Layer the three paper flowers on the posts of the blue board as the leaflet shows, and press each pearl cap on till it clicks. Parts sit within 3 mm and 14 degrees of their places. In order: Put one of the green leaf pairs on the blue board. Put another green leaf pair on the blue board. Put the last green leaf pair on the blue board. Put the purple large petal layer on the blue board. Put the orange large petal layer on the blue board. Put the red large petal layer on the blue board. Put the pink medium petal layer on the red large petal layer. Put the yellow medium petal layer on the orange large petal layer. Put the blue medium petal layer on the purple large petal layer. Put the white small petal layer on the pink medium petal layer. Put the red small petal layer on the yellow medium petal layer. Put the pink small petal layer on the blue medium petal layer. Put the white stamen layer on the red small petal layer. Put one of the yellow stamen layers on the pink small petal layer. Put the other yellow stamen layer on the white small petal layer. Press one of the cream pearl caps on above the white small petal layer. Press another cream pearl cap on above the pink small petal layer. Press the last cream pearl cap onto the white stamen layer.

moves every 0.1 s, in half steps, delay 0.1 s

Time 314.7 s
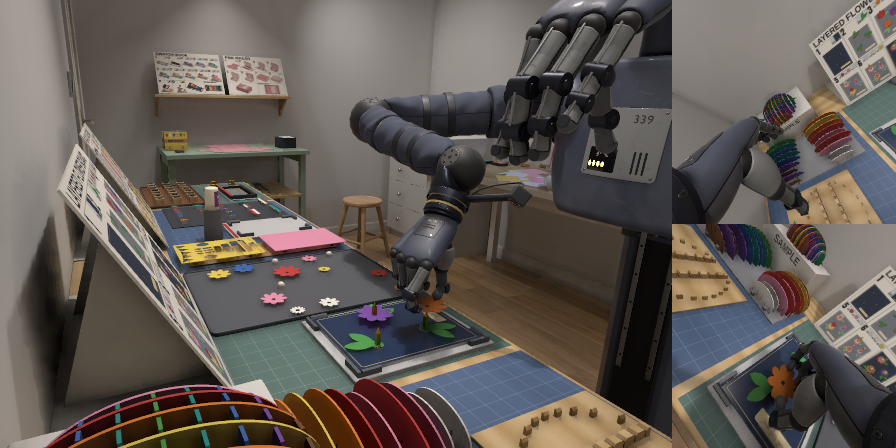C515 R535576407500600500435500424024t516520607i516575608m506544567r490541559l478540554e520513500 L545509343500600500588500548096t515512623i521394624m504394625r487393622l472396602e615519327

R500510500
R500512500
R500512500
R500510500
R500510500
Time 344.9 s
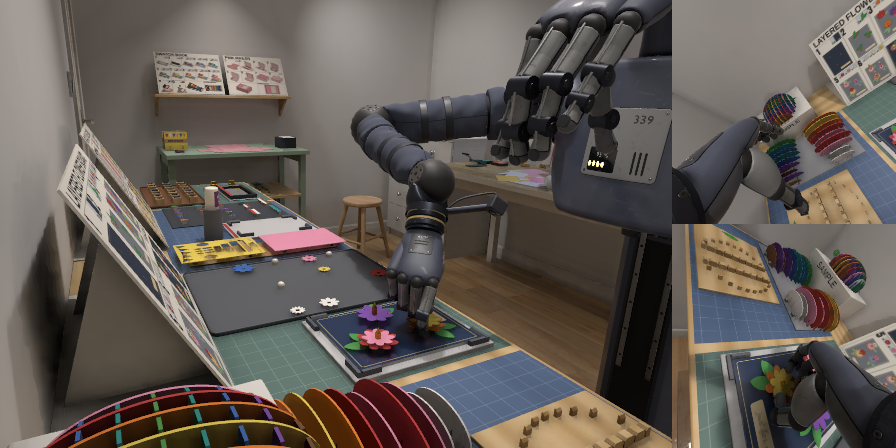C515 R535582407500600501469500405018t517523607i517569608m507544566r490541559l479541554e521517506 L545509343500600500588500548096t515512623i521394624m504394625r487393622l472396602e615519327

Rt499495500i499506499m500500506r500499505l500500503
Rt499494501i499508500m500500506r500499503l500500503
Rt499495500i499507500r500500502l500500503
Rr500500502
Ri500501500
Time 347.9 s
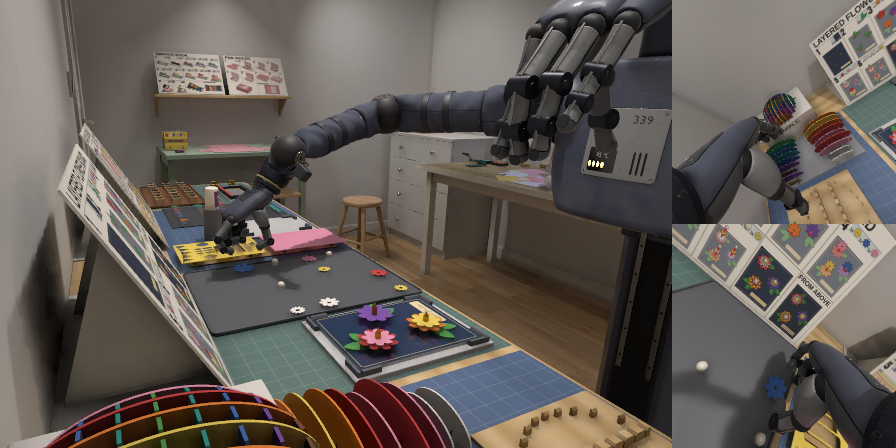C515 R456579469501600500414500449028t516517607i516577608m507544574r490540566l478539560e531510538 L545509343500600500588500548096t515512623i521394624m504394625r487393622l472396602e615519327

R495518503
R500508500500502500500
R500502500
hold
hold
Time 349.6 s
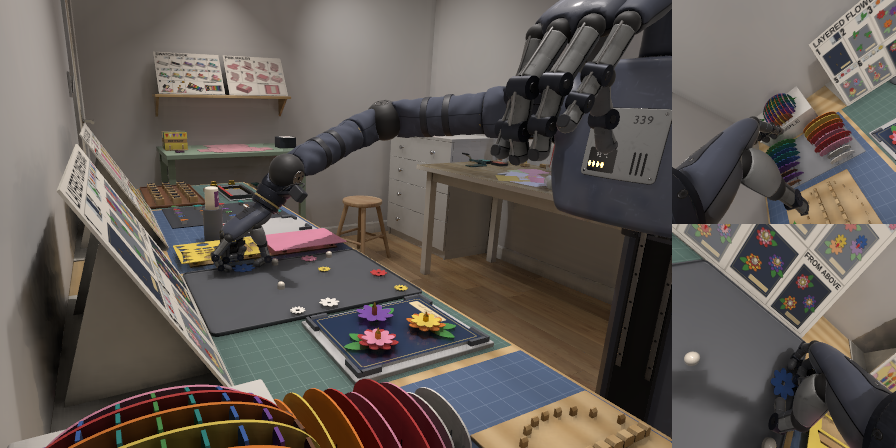C515 R455587470500600500412500452028t516517607i516576608m507544574r490540566l478539560e530514536 L545509343500600500588500548096t515512623i521394624m504394625r487393622l472396602e615519327

Ri501495500
Rt501503500i501495500
Ri500495500
Ri500495500
Rt499498500i500499500l501500499
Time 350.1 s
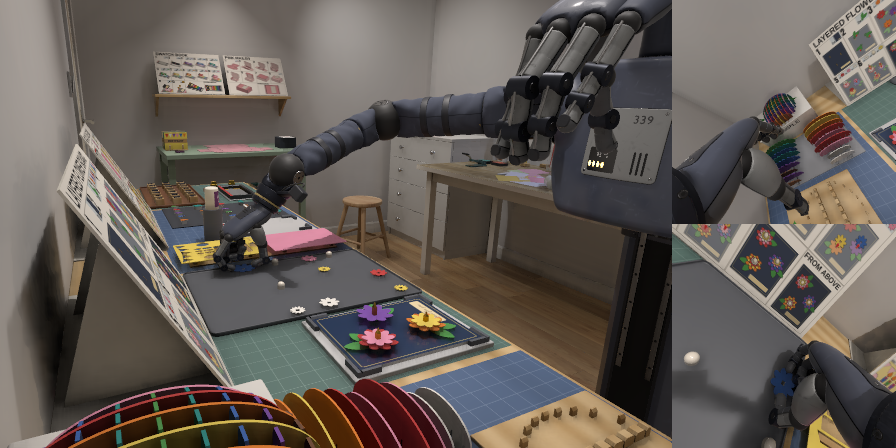C515 R455587470500600500412500452019t517522607i517570608m507544574r490540566l478539560e530514536 L545509343500600500588500548096t515512623i521394624m504394625r487393622l472396602e615519327

Rt499500499i500499499m500500498r500500498l501500498
Rm500500497r500500497l501500497
R500494500t500504499i500496499m500500497
R500482500m500500497r500500497l500500498
R502466499m500500497r500500497l500500498
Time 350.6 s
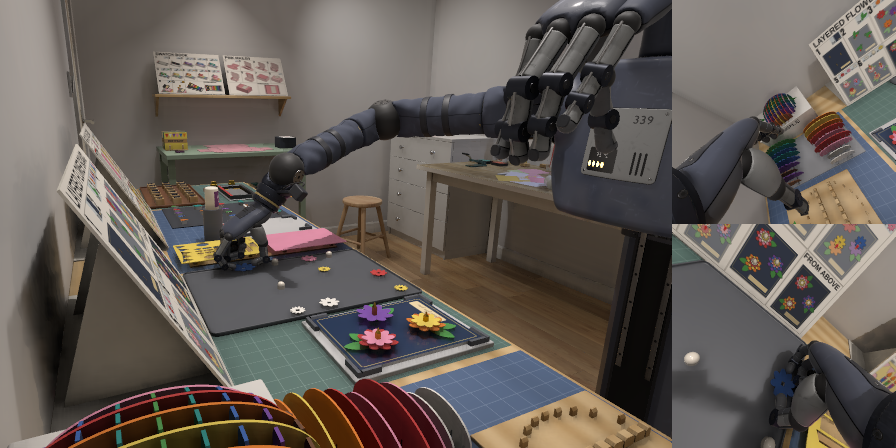C515 R455586470500600500412500452019t516522606i517569608m507544571r490540563l479539557e530514536 L545509343500600500588500548096t515512623i521394624m504394625r487393622l472396602e615519327

R508456494m500500497l500500498e504478509
R524450477t500502499m500500497r500501498l500501498
R541452461500502500500i501496498
R557468447
R568484437
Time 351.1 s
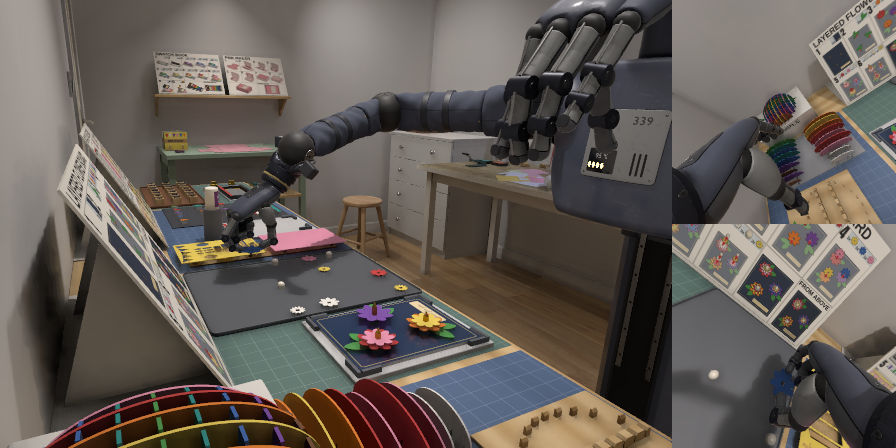C515 R464574462500600500412500453018t517523607i517569608m507544566r491541560l479540554e531509538 L545509343500600500588500548096t515512623i521394624m504394625r487393622l472396602e615519327

R573494432
R573500432e488496481
R571500434500502500500
R571500432
R573502432
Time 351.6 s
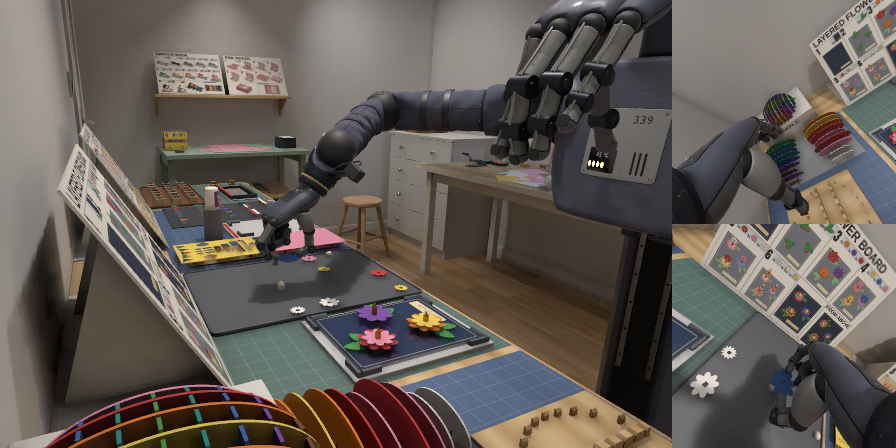C515 R484573444499600500411499454018t517523607i517569608m507544566r491541560l479541554e527509532 L545509343500600500588500548096t515512623i521394624m504394625r487393622l472396602e615519327

R573500432500500498500e479500453
R573500434
R573500434
R573500432500502500500
R571502434e482506427
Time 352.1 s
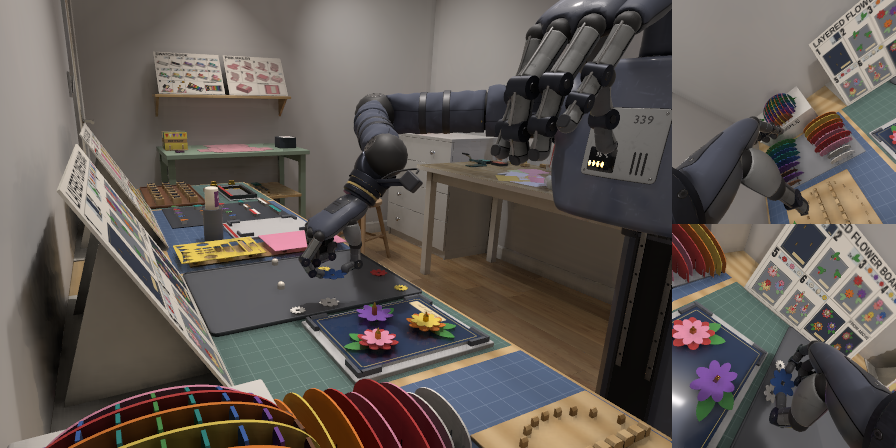C515 R504573425500600500411500454018t517523607i517569608m507544566r491541560l479541554e522511517 L545509343500600500588500548096t515512623i521394624m504394625r487393622l472396602e615519327

R562506444e486504432
R549508453e491508446
R535512470500500498500e495512462
R519512484e498508477
R508508494
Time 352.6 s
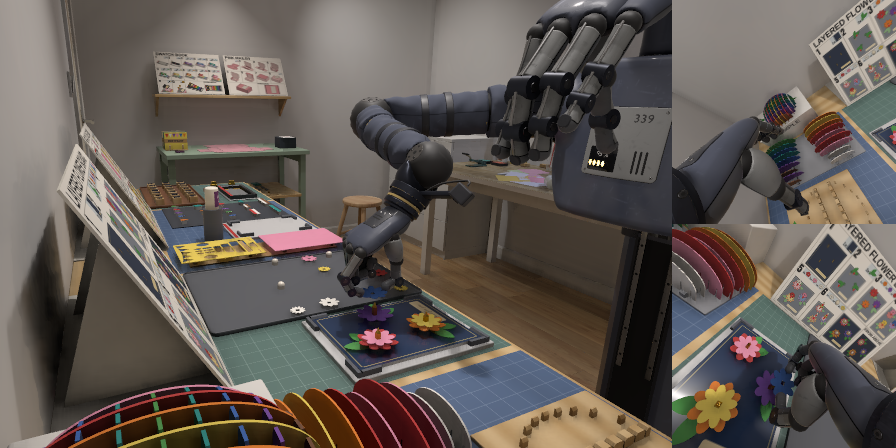C515 R516575415500600500411500455018t517523607i517569608m507544566r491541560l479541554e520513505 L545509343500600500588500548096t515512623i521394624m504394625r487393622l472396602e615519327

R502502499
R500500500
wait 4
R500500500500502500500
R500502502500504502500
R500504502
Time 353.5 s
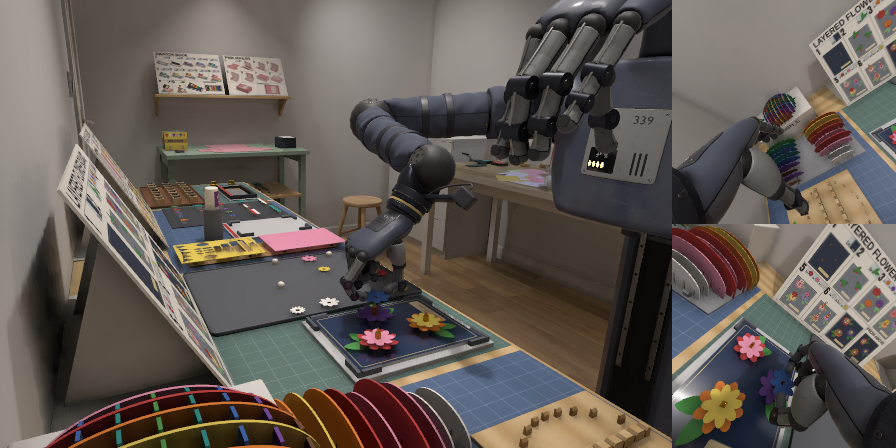C515 R517576414500600500411500455018t517523607i517569608m507544566r491541560l479541554e520513503 L545509343500600500588500548096t515512623i521394624m504394625r487393622l472396602e615519327

R500508500
R500510500
R500512500
R500512500
R500510500
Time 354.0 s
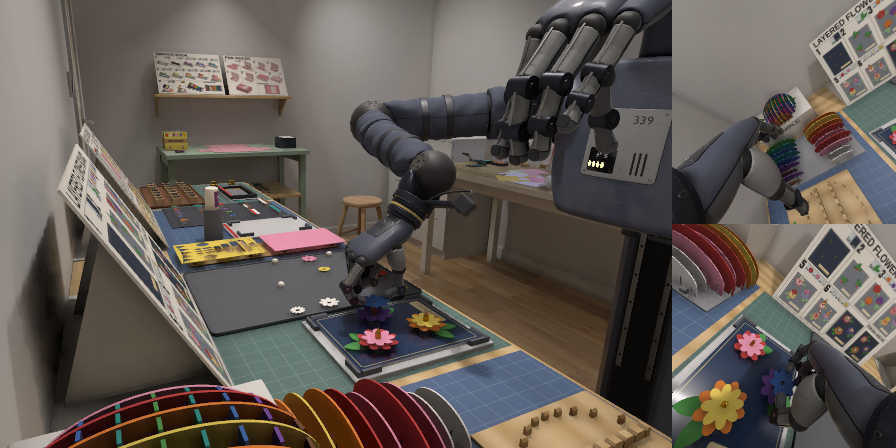C515 R516578414500600500410500456018t517523607i517569608m507544566r491541560l479541554e520515503 L545509343500600500588500548096t515512623i521394624m504394625r487393622l472396602e615519327

R502510500
R502512500
R500512500
R500510500
hold
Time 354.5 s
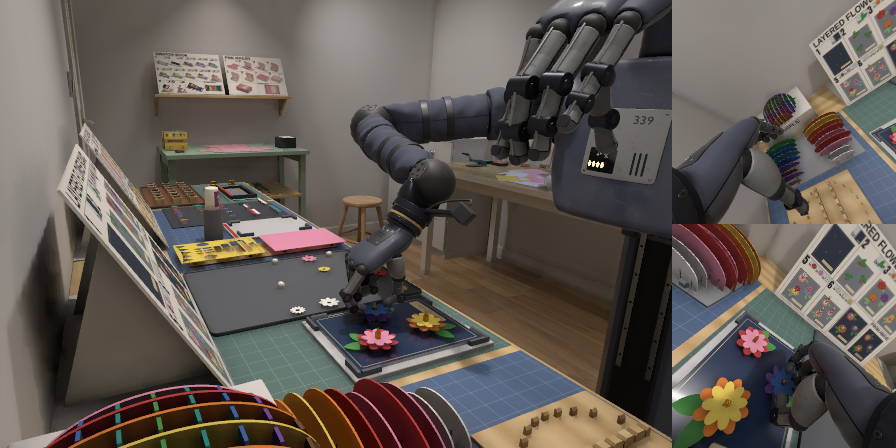C515 R516582414499600500410500456018t517523607i517569608m507544566r491541560l479541554e520517503 L545509343500600500588500548096t515512623i521394624m504394625r487393622l472396602e615519327

hold
Rt500501499r499501499l500500499
Ri500498500
Rt500499500i500501500r500499500l500500501
Rt500498500i500502500r501499501l500500501
Rt500497500i500503499
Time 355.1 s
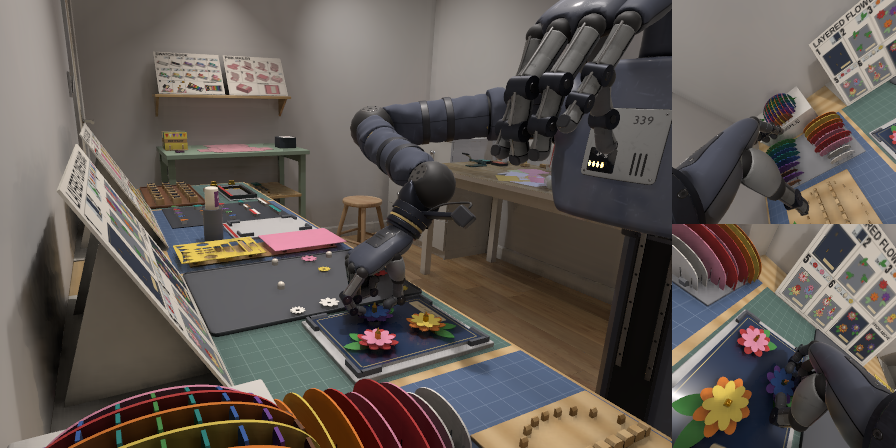C515 R517582414499600500410500456020t516522606i517570608m507544566r490541559l478541554e520517503 L545509343500600500588500548096t515512623i521394624m504394625r487393622l472396602e615519327

Rt499496500i499504500
Rt499496500i499506500m500500504r500500502l500500502
Rm500500506r500499503
Rt500498500m500500506r499498503
Rr499499503l500500502
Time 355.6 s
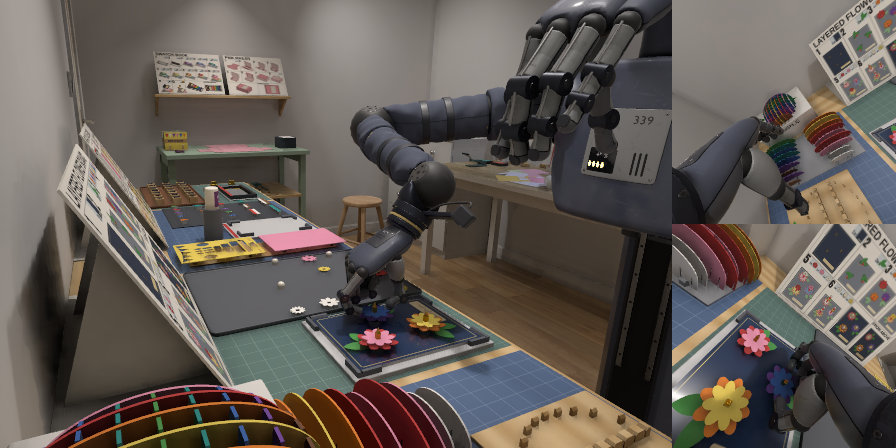C515 R517582414499600500410500456028t516517606i516577608m507544572r491540563l478541556e520517503 L545509343500600500588500548096t515512623i521394624m504394625r487393622l472396602e615519327

Rm500500502r499501503l501499503
R500494500r500500502
R500484500r500501502
R497474505
R489464512500496500500t500501500i500499500
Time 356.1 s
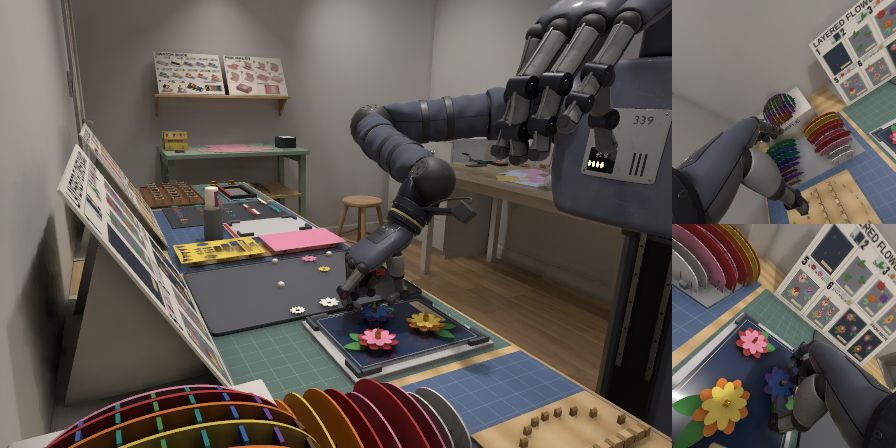C515 R516579415499600500410499456028t516517607i516577608m507544574r490540566l479540559e520516504 L545509343500600500588500548096t515512623i521394624m504394625r487393622l472396602e615519327

R475464527500494498500e502470540
R459474545500492500500t500503499i500497499m500500499r500500498l500500499e507470560
R448490557500490500500t501504500i501496500m500500501r500500499l500499500
R445506562500490500500t500502500i500498500m499500500
R451520554500492500500t500503500i500498500m500500497r500500498l500500498
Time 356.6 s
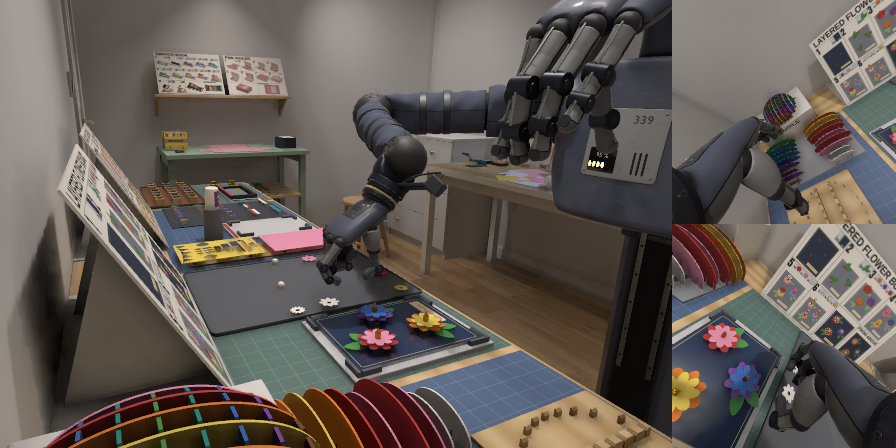C515 R506574425500600500413500450023t516520606i517573607m507543574r490540565l479539559e522511515 L545509343500600500588500548096t515512623i521394624m504394625r487393622l472396602e615519327

R465536539500492500500t500499500m500500501r500500501l500500501
R480536522500494500500t500501499i500497499m500500499r500500499l500500499
R492528508500496500500t500499500i500499500m500500502r500500502l500500501
R500518502t500502500i500497500m500500499r500500499l501500499
Rt501500501i500501501m500500501r500500501l501500501
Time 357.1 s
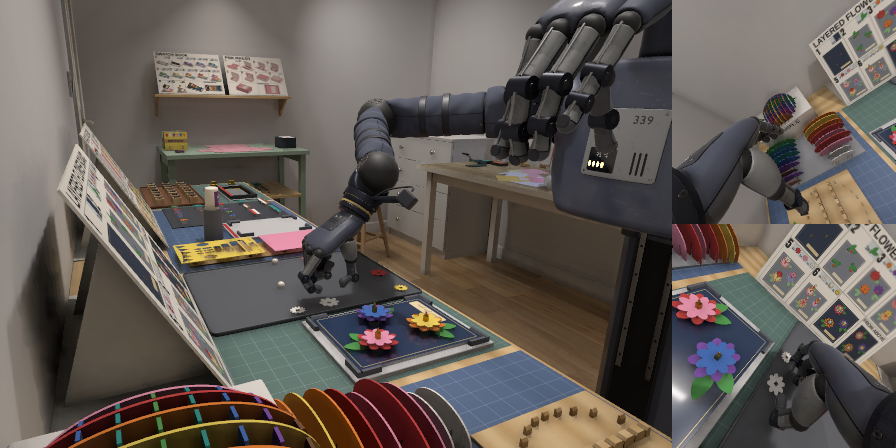C515 R500582432500600500417500445021t516521606i517571607m506543573r490540565l479539559e525514525 L545509343500600500588500548096t515512623i521394624m504394625r487393622l472396602e615519327

R500502500m500500501
Rl500500501
hold
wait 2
R497508497
R495516497
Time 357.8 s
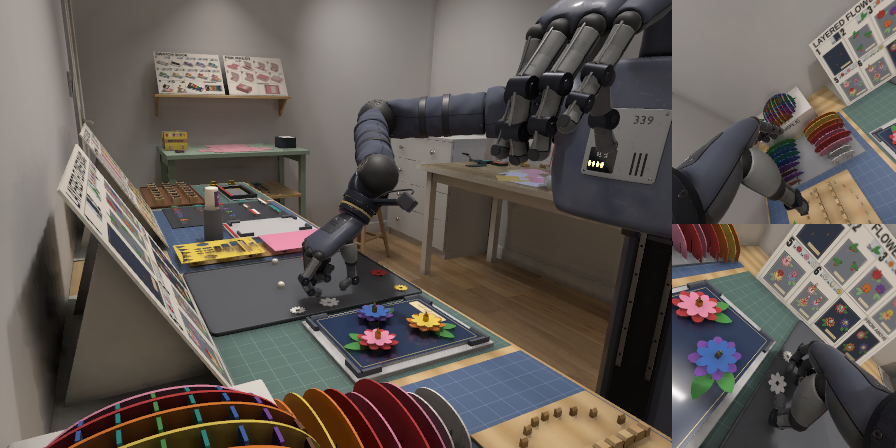C515 R499582432500600500417500445021t517521607i517572608m506543574r490540566l479539559e525514524 L545509343500600500588500548096t515512623i521394624m504394625r487393622l472396602e615519327

R496520499
R498518500
R500512500
R500508500
hold
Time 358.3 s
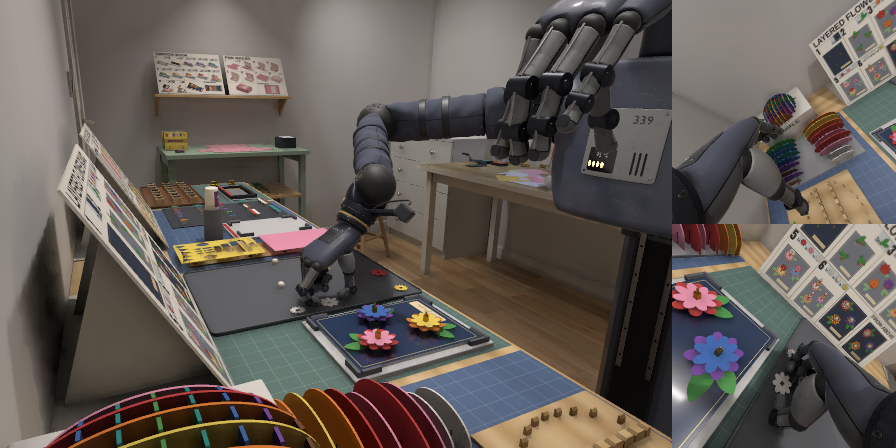C515 R499587432500600500417500445021t517521607i517572608m506543574r490540566l479539559e524516524 L545509343500600500588500548096t515512623i521394624m504394625r487393622l472396602e615519327

hold
Rt500505500i500496500
Ri500495500
Ri500495500
Ri501495500
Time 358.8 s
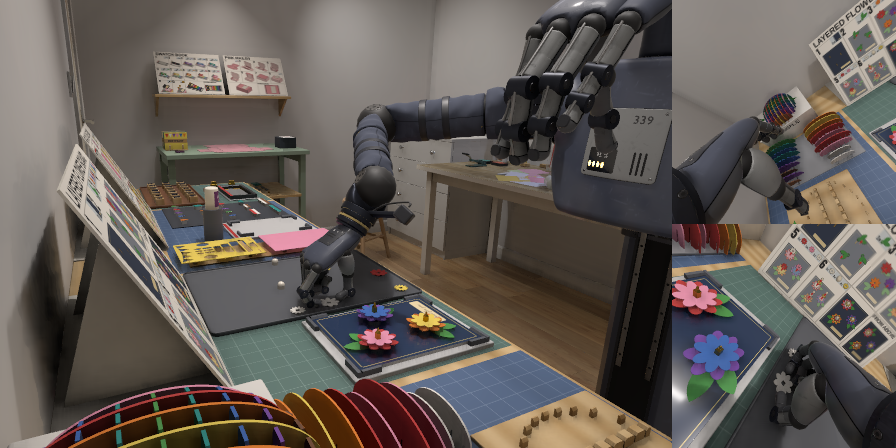C515 R499587432500600500417500445015t517526607i517568608m506543574r490540566l479539559e524516523 L545509343500600500588500548096t515512623i521394624m504394625r487393622l472396602e615519327

Rt501502500i501495500
Rt500498499i500499499
Rt500501498i500498498m500500497r500501498l500500498
Rr500500497
Rt500503499i500497499m500500497l501500497
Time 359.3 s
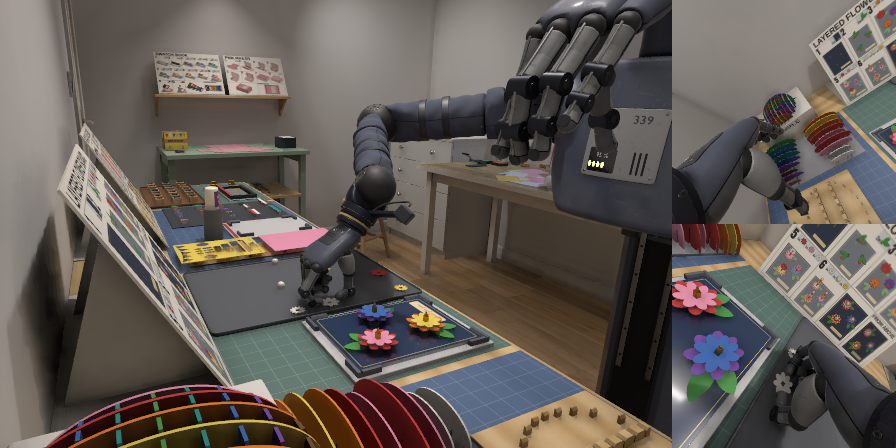C515 R499587432500600500416500445014t517526606i518565607m506543572r490541564l479539558e525516524 L545509343500600500588500548096t515512623i521394624m504394625r487393622l472396602e615519327

R500492500t500502500m500500497r500500497e499492498
R500482500m500500497r500500497l501501498e498484500
R503466497500498500500m500500497l500501498
R507454489500494500500m500500497r500501498
R515450467500488500500
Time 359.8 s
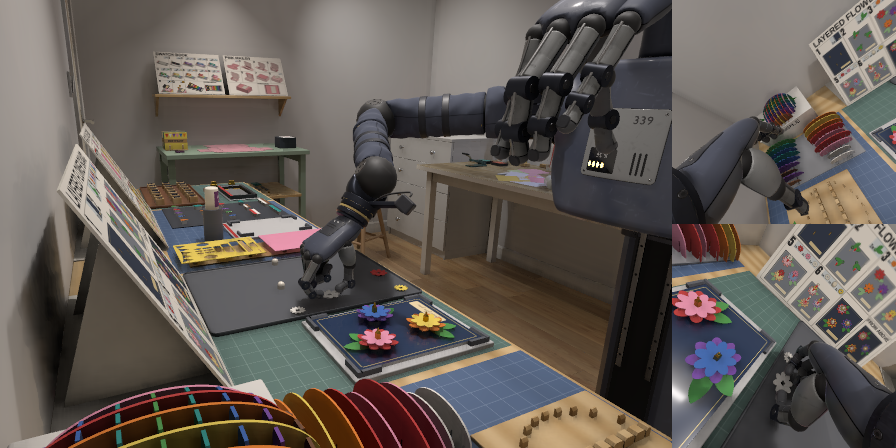C515 R499582431500600500417500444013t517526606i517565607m506544568r490540561l479540555e524514524 L545509343500600500588500548096t515512623i521394624m504394625r487393622l472396602e615519327

R525452444500486500500
R533468422500486500500
R540486409500484500500e481492423
R543496406500482500500e485496415
R540500407500484500500e489504413
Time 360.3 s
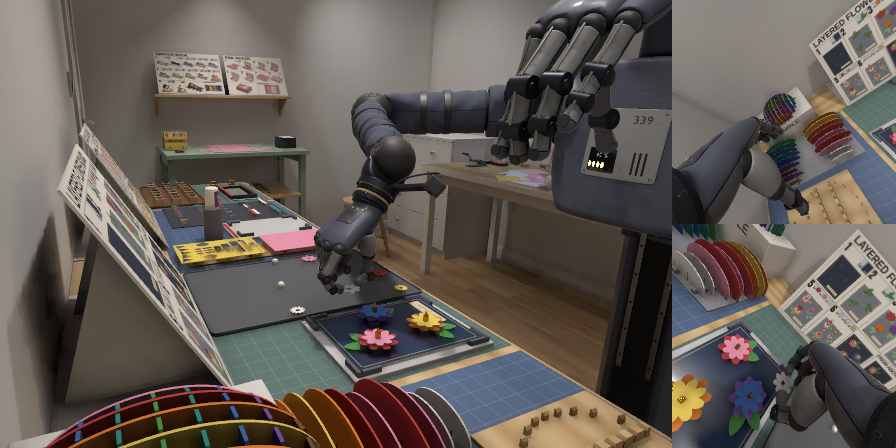C515 R509573410500600500427500432013t517526606i517565607m506544566r490541560l479540554e520510506 L545509343500600500588500548096t515512623i521394624m504394625r487393622l472396602e615518327

R537506419500486500500e495508424
R530508433500488500500e499510440
R520510456498492500500e500504459
R512514476498494500500e501510480
R504506491e501504490
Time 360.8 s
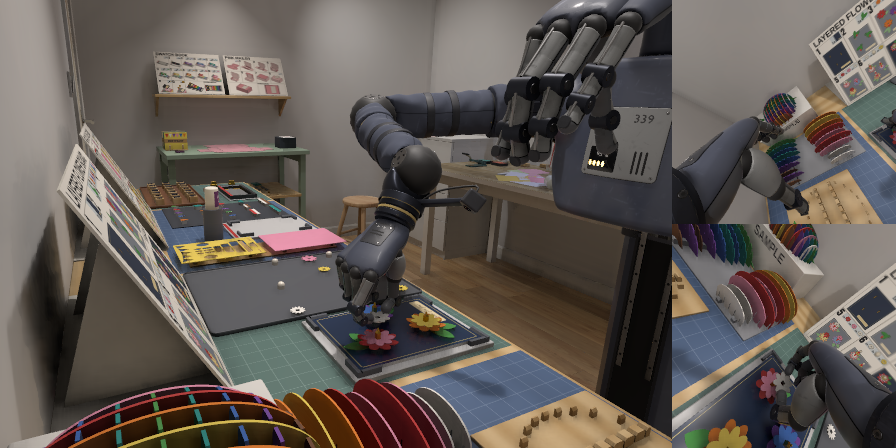C515 R516576394500600501434501425013t517526606i517565607m506544566r490541560l479540554e520511492 L545509342500600500588500548096t515512623i521394624m504394625r487393622l472396602e615519327

R500502498e500504498
R500502500e500500500
hold
hold
hold
hold
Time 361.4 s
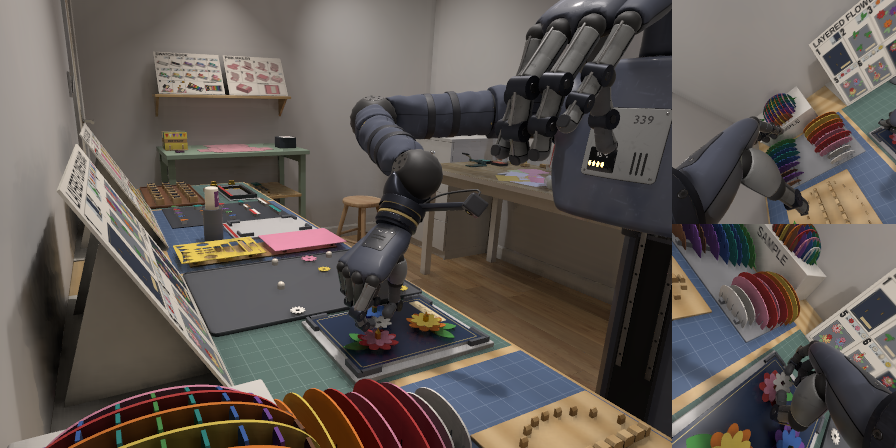C515 R516576394500600500434500424013t517526606i517565607m506544566r490541560l479540554e520512491 L545509343500600500588500548096t515512623i521394624m504394625r487393622l472396602e615519327

hold
R500502502
R500506502
R500510502
R500512500
R500512500
R500510500
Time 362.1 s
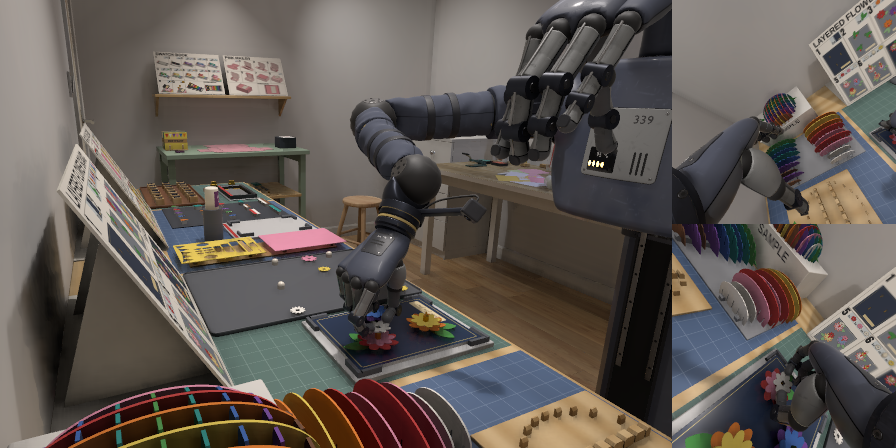C515 R516579394500600500434500424013t517526606i517565607m506544566r490541560l479540554e520513491 L545509343500600500588500548096t515512623i521394624m504394625r487393622l472396602e615519327

R500510500
R502512500
R502512500
hold
hold
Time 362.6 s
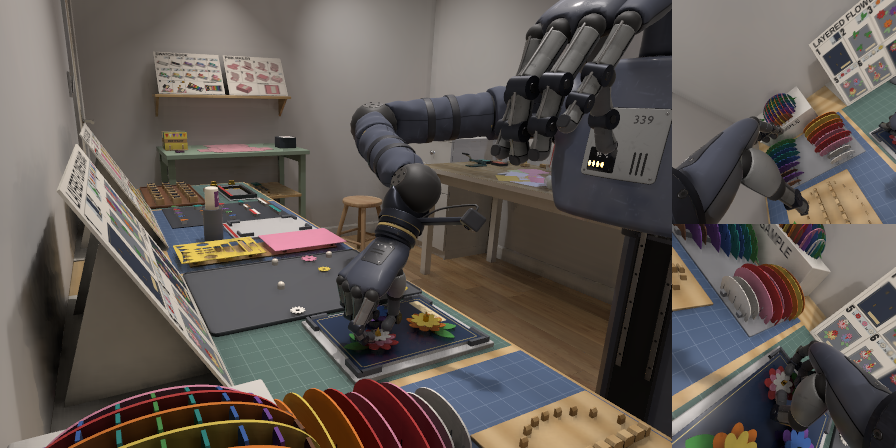C515 R516581394500600500434500424013t517526606i517565607m506544566r490541560l479540554e520515491 L545509343500600500588500548096t515512623i521394624m504394625r487393622l472396602e615519327

Rr500501499l500501499
Ri500499500r500500499l500500499
Rt500499500i500501500r500499500l500500501
Rt500498500i500502500r500500501l500499501
Rt500496501i500504500
Rt499495500i499505500
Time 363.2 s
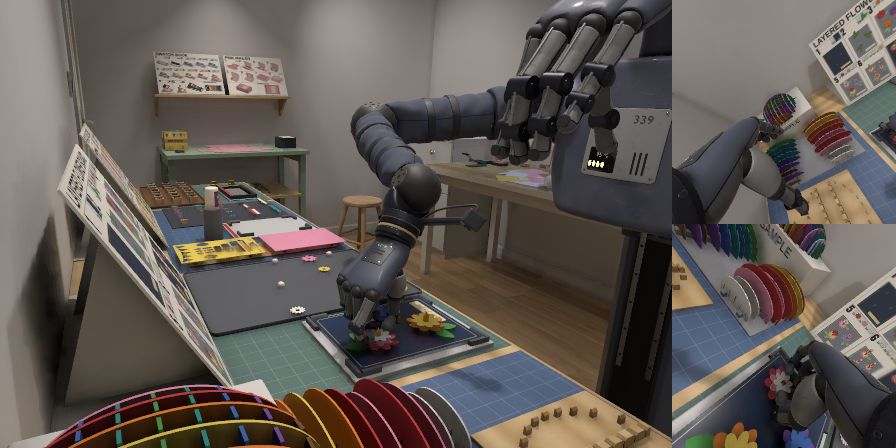C515 R516582394500600500434500424015t517525606i517567607m506544566r490541560l478540555e520515491 L545509343500600500588500548096t515512623i521394624m504394625r487393622l472396602e615519327

Ri499505500m500500504r500500502l500500502
Rm500500506r500498503
Rm500500506r500498503
R500490500m500500504r500499503l500500502
R500480502
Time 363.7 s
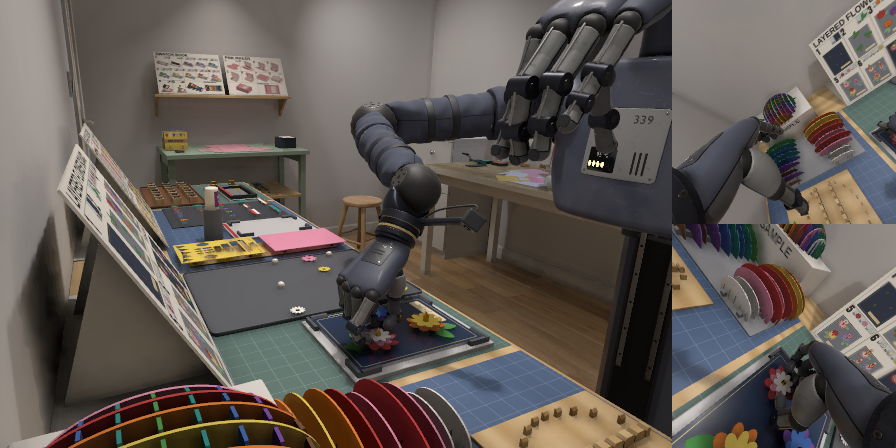C515 R516581394500600500434500424022t516521606i517572608m506543572r491539563l478540557e520515491 L545509343500600500588500548096t515512623i521394624m504394625r487393622l472396602e615519327

R502470515500492500500
R504464534500482500500r500501502l501499502
R505470559500476500500
R508482581500472500500
R510492591500468500500
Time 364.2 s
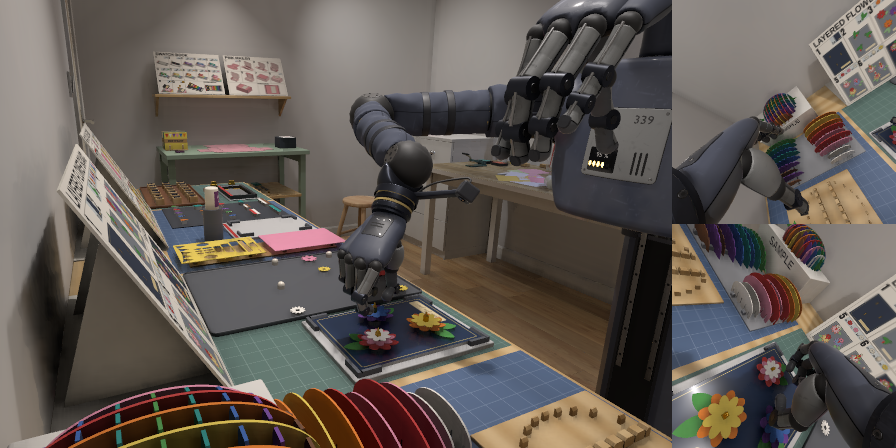C515 R517574406500600500448500414022t516521606i517572608m506543574r491540566l479539560e520510506 L545509343500600500588500548096t515512623i521394624m504394625r487393622l472396602e615519327

R510496596500466500500m500500501e521480602
R510500598500466498500
R510500598500466498500
R510500598502466499500
R512500598502464499500
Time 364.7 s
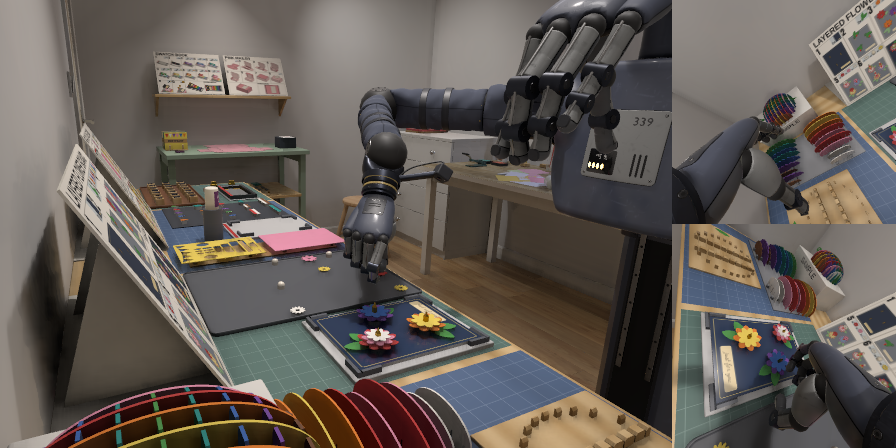C515 R519573433499600500478500402022t516521606i517572608m506543575r491541566l479539560e529507535 L545509343500600500588500548096t515512623i521394624m504394625r487393622l472396602e615519327

R512500598500464498500
R510502598500466500500
R510506598500466500500
R509514595502466499500e553500559
R507526578502470499500
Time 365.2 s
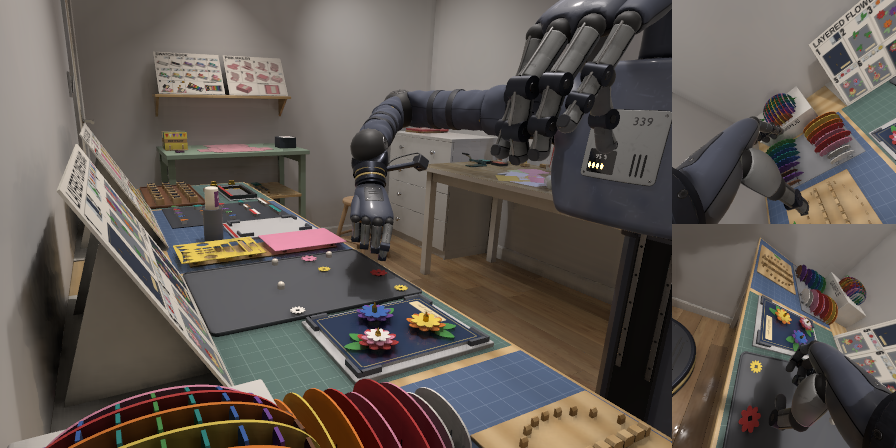C515 R522574460499600500511500401022t516521606i517572608m506543575r491541566l479539560e544507556 L545509343500600500588500548096t515512623i521394624m504394625r487393622l472396602e615519327

R506538555500474498500
R504538532500482498500
R498526514502490499500
R499514504502494499500
R500506500
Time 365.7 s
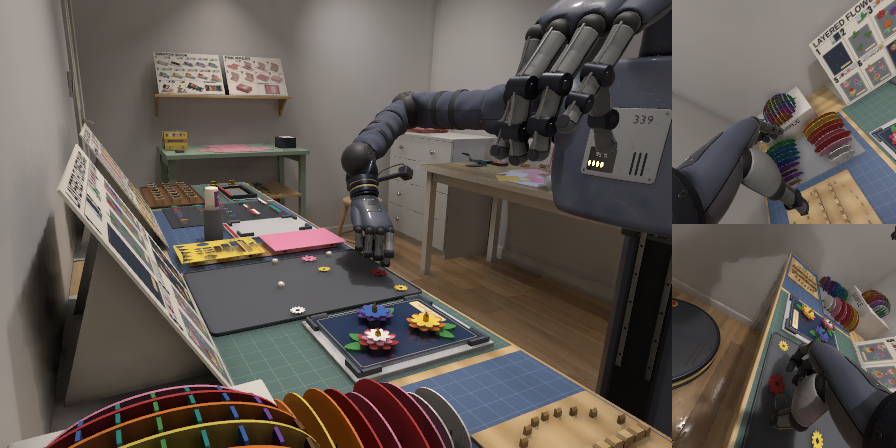C515 R523582468500600500526500403022t516521606i517572608m506543575r491541566l479539560e547509558 L545509343500600500588500548096t515512623i521394624m504394625r487393622l472396602e615519327

hold
hold
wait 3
R501508496
R502518492
R501520494
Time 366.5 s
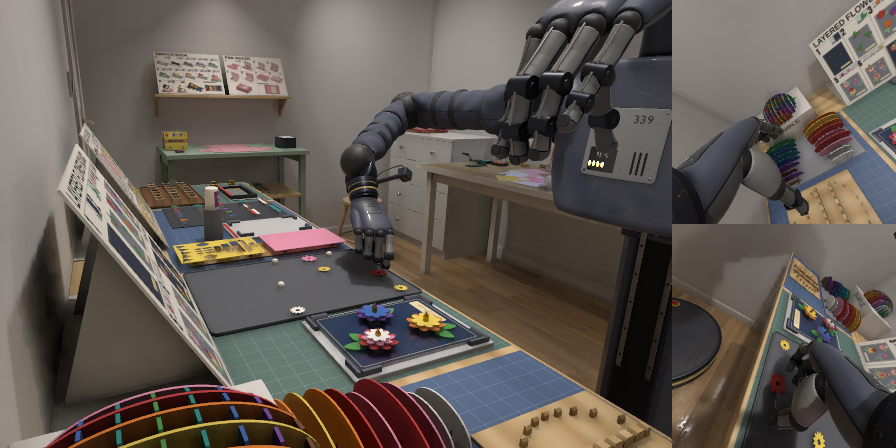C515 R523583468500600500526500403022t516521606i517572608m506543575r491541566l479539560e546509557 L545509343500600500588500548096t515512623i521394624m504394625r487393622l472396602e615519327

R500516498
R500512500
R500508500
R500504500
hold
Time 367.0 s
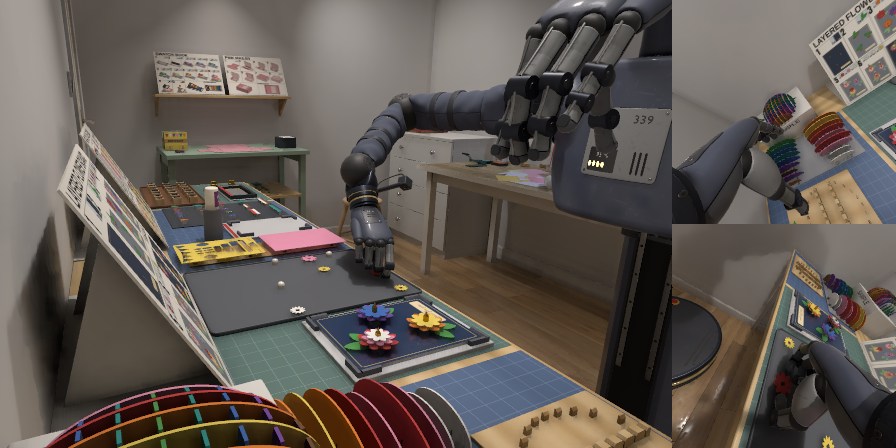C515 R523587467500600500526500403022t516521606i517572608m506543575r491541566l479539560e545510556 L545509343500600500588500548096t515512623i521394624m504394625r487393622l472396602e615519327

Rt501504500i501496500
Rt501505500i501495500
hold
Rt500503500i500495500
Ri500495500
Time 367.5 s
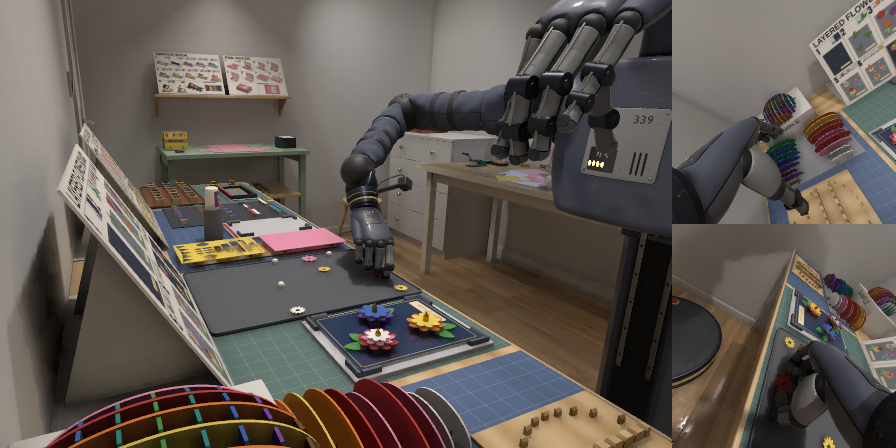C515 R523587467500600500526500403015t517525606i518568608m506543575r491541566l479539560e545510556 L545509343500600500588500548096t515512623i521394624m504394625r487393622l472396602e615519327

Rt500502500i500495500
Rt500499500i500499500
R500494502t500502499i500498499m500500498r499500498l500501498
R500484500m500500497r499500497l500500497
R501468496500502500500t501503499i501497499m500500497
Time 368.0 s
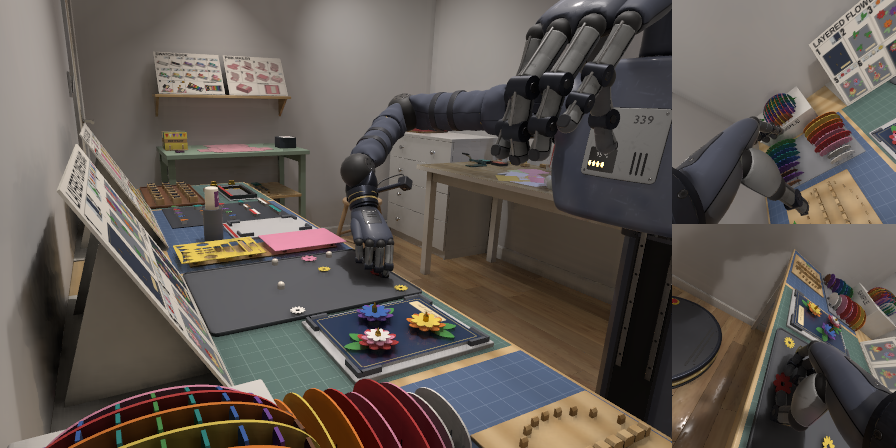C515 R523587467500600500526500403013t517526607i517565608m506543574r490541566l479539559e545510556 L545509343500600500588500548096t515512623i521394624m504394625r487393622l472396602e615519327

R502456490t500502499m500500497r500500497l500500497
R508450469500504500500m500500497r500500497
R510452445500506500500r500501498l501501498
R514468421500508500500m500500498e455488457
R518486407500508500500e446488439
